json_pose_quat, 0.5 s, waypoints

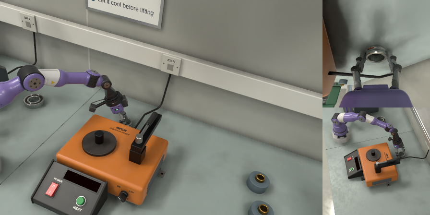R 520 73 18, 37 -9 -92, 24 97 0, 52. Camera 228 -718 777, 39 68 -62, 91 -40 12
{"arm": {"position": [0.520, 0.073, 0.018], "rotation": [0.192, 0.120, 0.974, -0.025], "gripper": 0.052}}

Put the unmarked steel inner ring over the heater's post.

{"arm": {"position": [0.498, 0.050, 0.112], "rotation": [0.177, 0.122, 0.976, 0.042], "gripper": 0.040}}
